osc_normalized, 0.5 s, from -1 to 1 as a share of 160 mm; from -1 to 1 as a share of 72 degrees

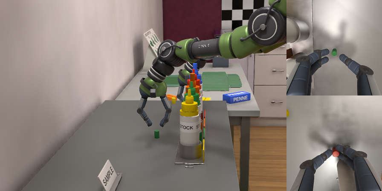R 462 -388 23, -5 1 -100, -98 17 5, 9, tips 0 -13 146, 12 12 147, -12 14 147. L 564 -41 60, -5 0 -100, 100 2 -5, 26, tips 0 22 146, 12 -21 147, -12 -21 147. Base. Camera 394 1327 483, 15 -96 -23, -99 -14 -3

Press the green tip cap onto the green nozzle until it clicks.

[0.002, 0.001, 0.539, 0.000, 0.000, 0.004, 1.00, 0.000, 0.041, -0.017, 0.000, -0.043, -0.014, 0.000, -0.029, -0.013, 0.003, -0.011, -0.020, 0.000, -0.001, -0.003, 0.59, 0.000, 0.000, 0.000, 0.000, 0.000, 0.000, 0.000, 0.000, 0.000, 0.000, 0.000, 0.000]
